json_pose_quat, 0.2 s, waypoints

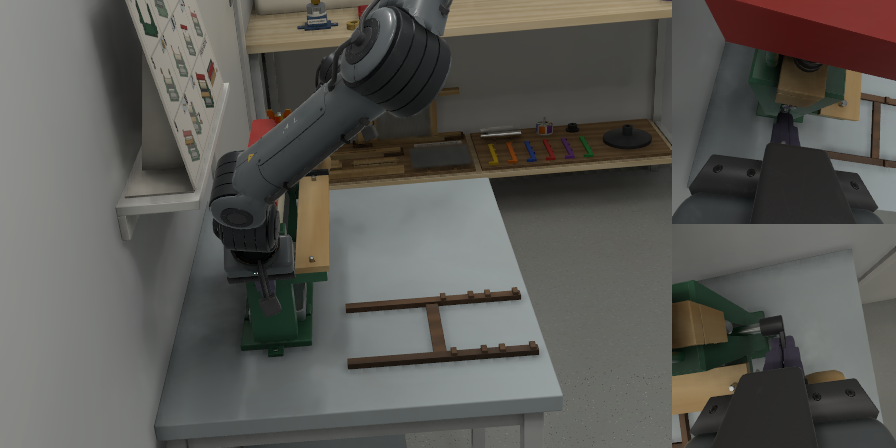R 323 -189 887, 49 0 -87, 1 -100 1, 7. L 355 218 883, 1 -60 -80, -100 -1 0, 0. Base. Camera 195 1562 1648, 3 -89 -45, -100 1 -9
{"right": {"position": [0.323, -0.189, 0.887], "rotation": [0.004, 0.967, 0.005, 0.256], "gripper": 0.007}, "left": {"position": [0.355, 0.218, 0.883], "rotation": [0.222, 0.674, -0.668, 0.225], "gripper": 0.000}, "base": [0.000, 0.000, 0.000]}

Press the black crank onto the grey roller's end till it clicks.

{"right": {"position": [0.322, -0.191, 0.887], "rotation": [-0.002, 0.967, 0.004, 0.254], "gripper": 0.000}, "left": {"position": [0.354, 0.225, 0.882], "rotation": [0.228, 0.671, -0.667, 0.230]}}
